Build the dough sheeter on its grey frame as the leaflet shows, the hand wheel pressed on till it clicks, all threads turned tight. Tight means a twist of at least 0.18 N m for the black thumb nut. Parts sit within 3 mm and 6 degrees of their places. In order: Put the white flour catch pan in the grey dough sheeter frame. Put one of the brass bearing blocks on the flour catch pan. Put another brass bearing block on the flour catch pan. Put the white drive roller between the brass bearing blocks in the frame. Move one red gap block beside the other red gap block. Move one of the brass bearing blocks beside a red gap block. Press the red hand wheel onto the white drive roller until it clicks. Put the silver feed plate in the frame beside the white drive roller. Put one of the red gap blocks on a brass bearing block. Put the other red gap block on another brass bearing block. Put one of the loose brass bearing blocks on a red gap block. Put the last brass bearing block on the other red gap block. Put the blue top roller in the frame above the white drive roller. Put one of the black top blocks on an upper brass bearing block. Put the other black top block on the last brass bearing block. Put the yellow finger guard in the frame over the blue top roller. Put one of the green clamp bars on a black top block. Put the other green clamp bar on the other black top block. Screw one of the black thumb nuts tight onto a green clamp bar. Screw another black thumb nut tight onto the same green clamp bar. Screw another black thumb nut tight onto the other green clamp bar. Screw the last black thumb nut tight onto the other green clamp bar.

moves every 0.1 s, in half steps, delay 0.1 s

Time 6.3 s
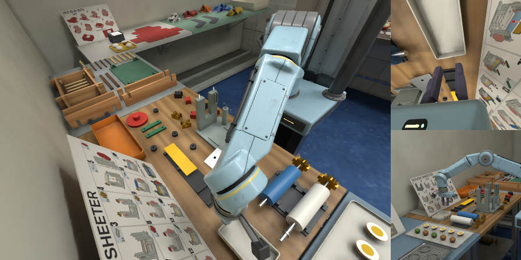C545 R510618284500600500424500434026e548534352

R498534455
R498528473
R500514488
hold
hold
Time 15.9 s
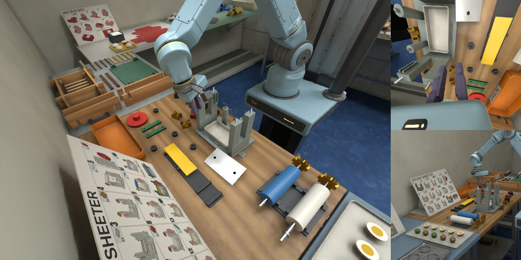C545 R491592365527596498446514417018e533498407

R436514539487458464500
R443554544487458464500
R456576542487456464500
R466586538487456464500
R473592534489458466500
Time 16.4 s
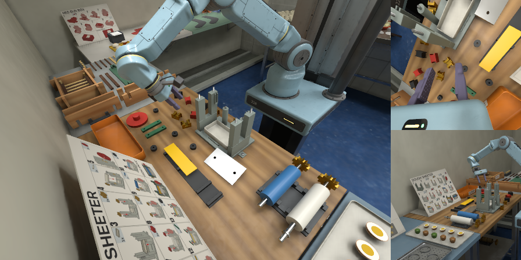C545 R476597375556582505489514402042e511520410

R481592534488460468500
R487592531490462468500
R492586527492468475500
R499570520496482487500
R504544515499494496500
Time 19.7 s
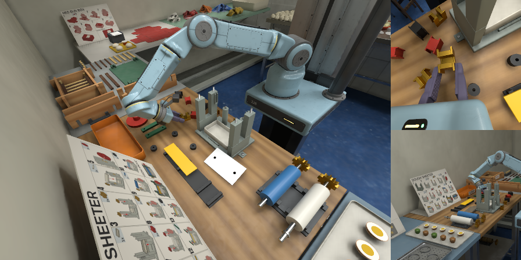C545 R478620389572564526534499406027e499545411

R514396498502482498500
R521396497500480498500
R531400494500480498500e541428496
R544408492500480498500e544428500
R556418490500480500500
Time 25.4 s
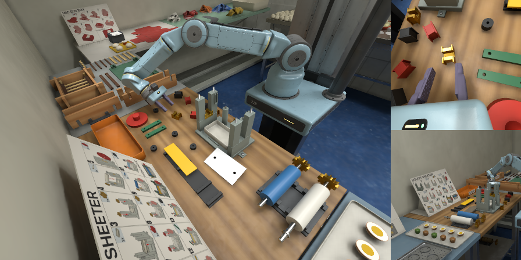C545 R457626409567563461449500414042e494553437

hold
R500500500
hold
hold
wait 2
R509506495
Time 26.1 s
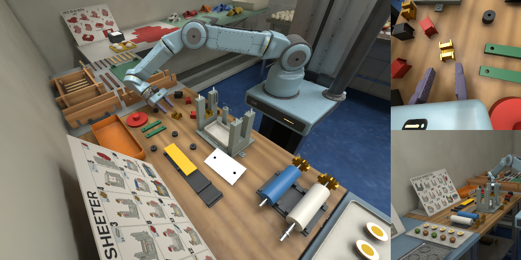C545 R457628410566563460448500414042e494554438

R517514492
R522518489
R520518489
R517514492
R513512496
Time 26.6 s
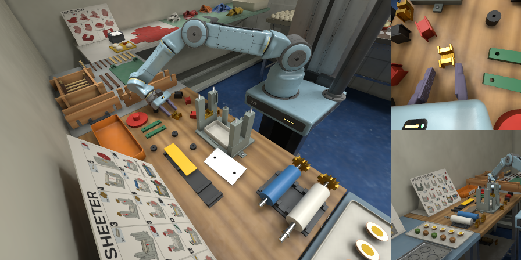C545 R461631408566563460448500415042e495552437

R507506497
hold
hold
R500500500500500500460
R500500500500500500460
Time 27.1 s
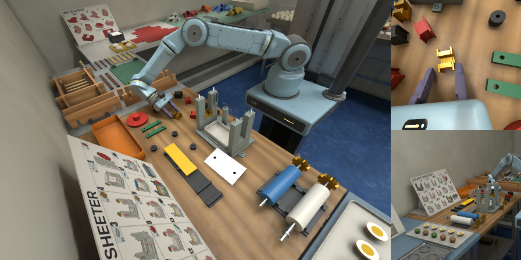C545 R463633407566563460448500414042e495552437

R500500500500500500460
hold
hold
hold
R500496500
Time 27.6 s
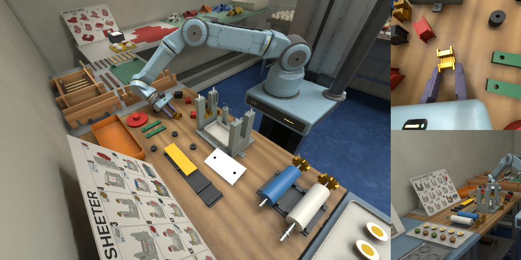C545 R463633407566563460448500414028e495552437

R502476500
R502450500500498500500
R507422497500490500500
R513406492500480498500e517444492
R522398485500472498500
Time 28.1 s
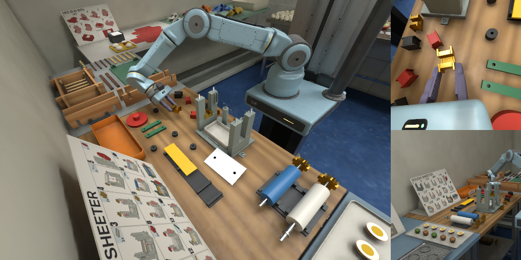C545 R464620407568563463453500412027e497544437

R529400478500468500500
R537404469500468500500
R544408464500468498500
R550418459500466498500
R555424453500466500500
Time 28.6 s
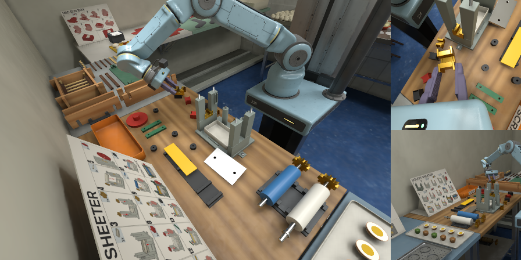C545 R474594399576563485480500402027e504527430

R562430446500466500500
R567438443500466498500
R567450441500468498500
R572458438500468498500
R574470436500468500500
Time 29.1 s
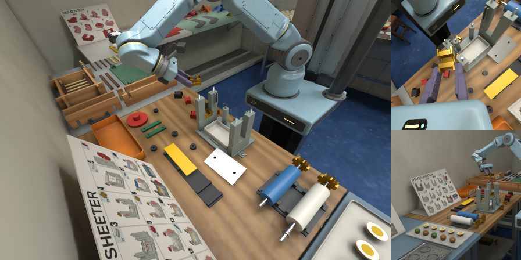C545 R491577384577563509512500401027e515512419

R574482434500468500500
R577494430500466498500e525490455
R575504432500468498500
R572516436500468500500
R574526434498468500500
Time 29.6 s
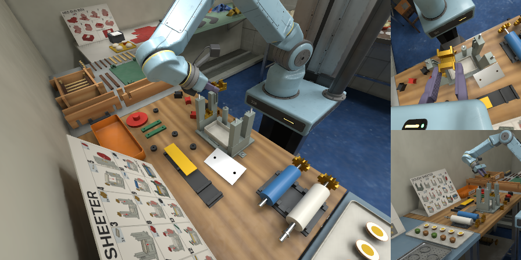C545 R512575365571563532542500409027e523507406

R572538436500470500500
R563546442500474500500
R549548457500484500500
R533544470500492500500
R512524488
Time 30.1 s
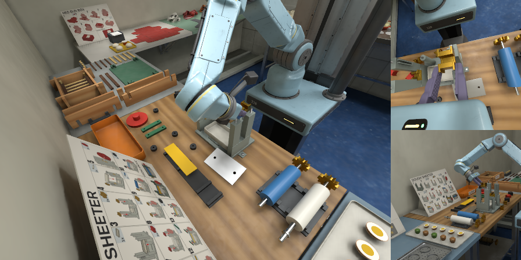C545 R529586350561563548561500421027e527512390

R503506496
hold
hold
R500500500
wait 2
R500504500
R498508500
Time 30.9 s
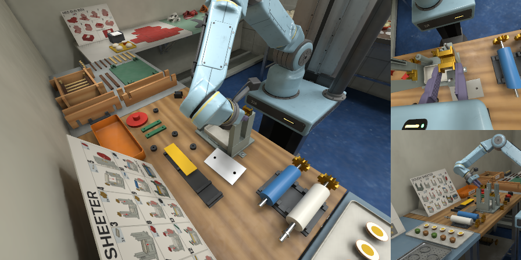C545 R530588349561563548562500421027e527513388

R498510500
R500514500
R500524502
R500536502
R500546502
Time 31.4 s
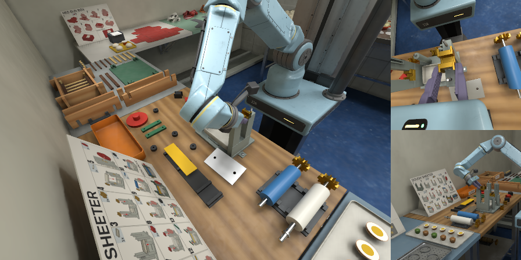C545 R529592348561563548562500421027e525516387

R500552502
R500556502e479534491
R500558502
R500556502
R502550502
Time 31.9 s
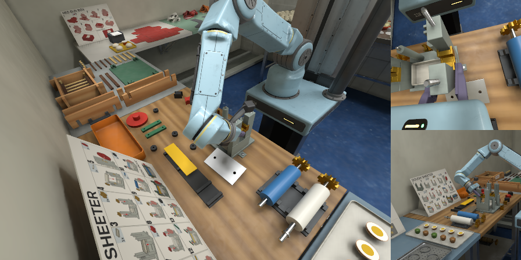C545 R529606348562563547561500421027e521524385

R502540502500500500500
R500528502
R500514502
hold
hold
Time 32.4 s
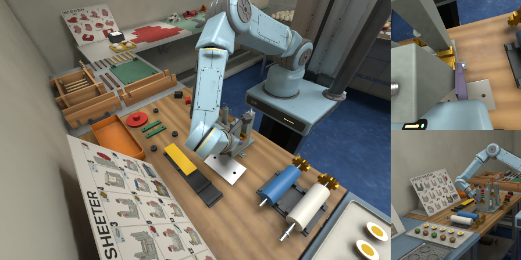C545 R529615348562563547561500421027e519529382

R502504502500500500510
hold
hold
hold
R496494497
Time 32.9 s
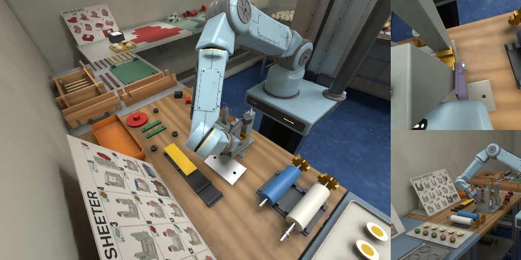C545 R530616349562563547561500421038e519529382

R493488491
R482478481
R468466473
R462454466500500502500
R467444461499498504500
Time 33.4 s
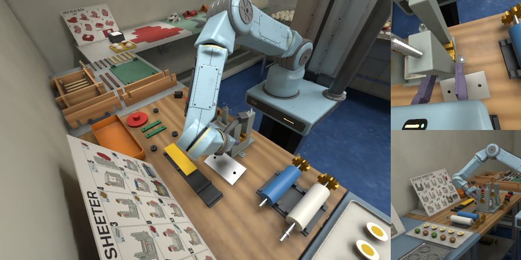C545 R524610344561563547561500421038e519529381

R487440450498496512500
R511446435495494523500
R539462427493492531500
R557484427495492534500
R569500429493492535522e558480462
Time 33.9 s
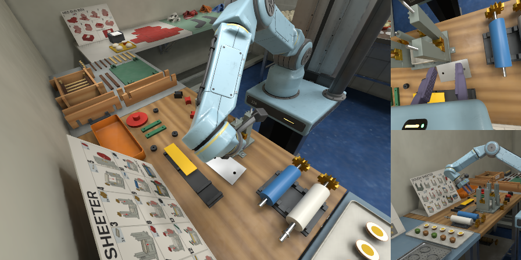C545 R526597328545575548564510424038e529524374

R574510434493492535500
R574516438493494535500
R578522438493492537500
R577526442493492537500
R577530442493492535500
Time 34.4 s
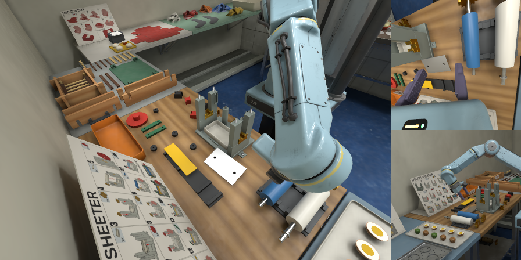C545 R547601310514588545563527427060e547521362

R574534446493492535500
R576536446491492537500
R574540450491492533500
R571546454493492531500e573540456
R560548464496494526500
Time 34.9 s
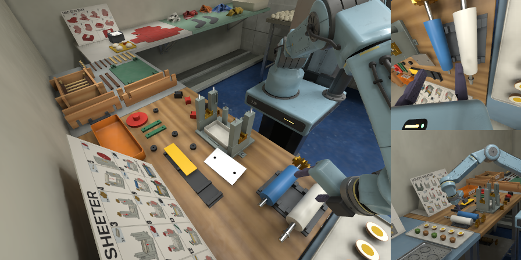C545 R568611295481590539557542429060e569525349

R544546478498498514500
R524536489
hold
R500502500498498500500
hold
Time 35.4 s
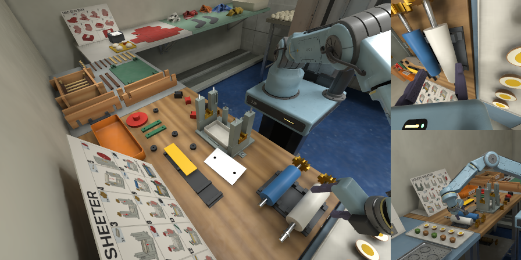C545 R576620290472588537554547430060e579534342

R500500500500500500500
hold
hold
hold
R495516505
R490534511
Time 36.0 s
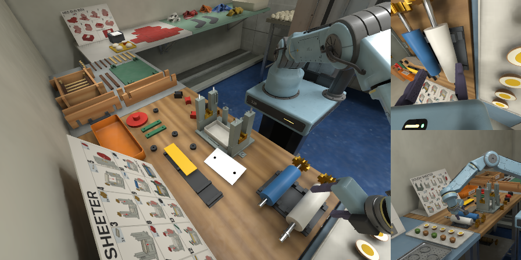C545 R576619290472589537554546430060e578534342

R486544516
R486542516
R488534516
R490524513500498500460
R495512507500498500460
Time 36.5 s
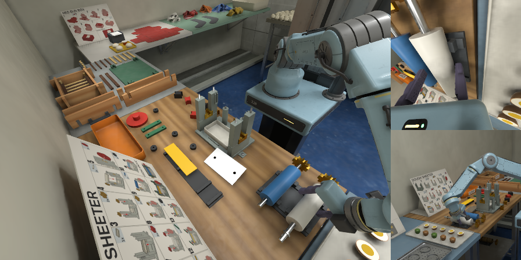C545 R573630294472589537554546430060e575536341

R498504502500500500460
R500500500500500500460
R502502498500500500460
R502502498500500500490
R502498498500500500490
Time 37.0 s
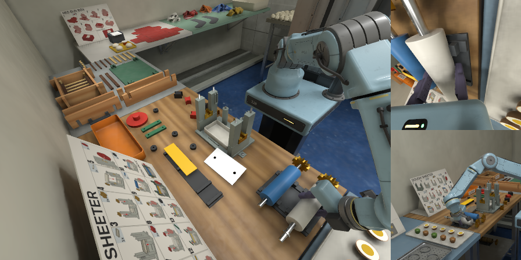C545 R572631295471588537554547430043e575537341

R502480498500500500490
R500458500
R497436504500504500500
R493422509500510500500
R483414522500522502500e483446532
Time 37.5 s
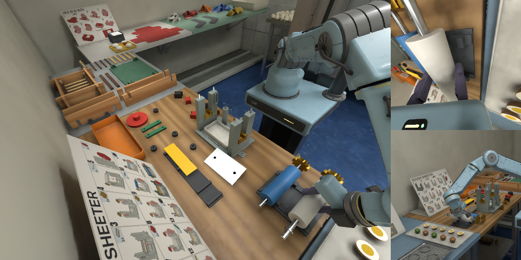C545 R571621296473589537553546429043e575529345

R474408537500534502500
R465410547502542500500
R460418553502544500500
R453424558502546500500
R451432562502546500500
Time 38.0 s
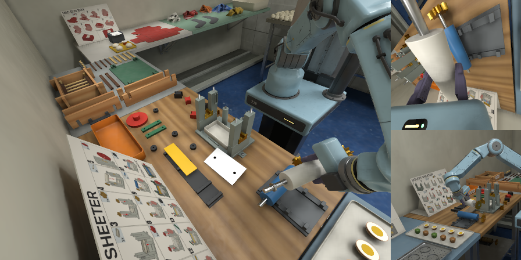C545 R564600306485589543529546416043e569515356

R448436567500546500500
R445442571500546500500
R443450573502546500500
R441458572502546498500e467464562
R439466574502544498500
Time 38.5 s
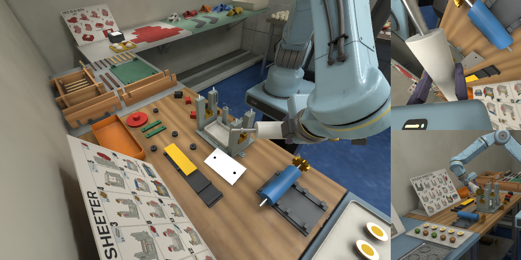C545 R549584324505589546490546412043e561501373

R436474576502544500500
R434482577502546500500
R436490578500546500500
R436500578500544500500
R436508576502542498500
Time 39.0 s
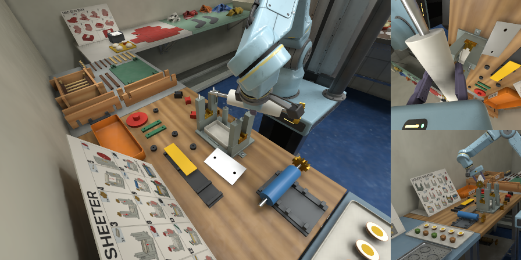C545 R532579346524589539454546424043e554493389

R435518573502542498500
R440528568500536500500
R458532553500522500500
R473532534502510500500
R486518516502504500500
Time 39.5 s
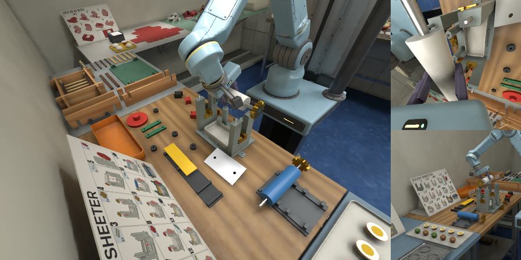C545 R516585365536589529431546444043e546493397

R495504503
hold
hold
hold
hold
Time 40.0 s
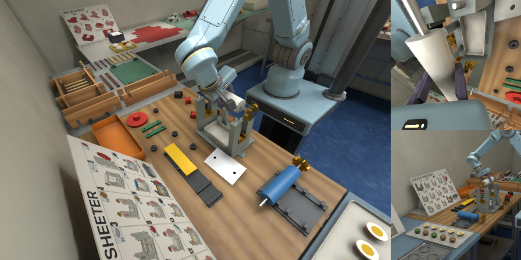C545 R514588367536589529430546445043e545494397

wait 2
R500512502500500498500e486508502
R500530502501500496500
R498546502
R500554500
R502558500
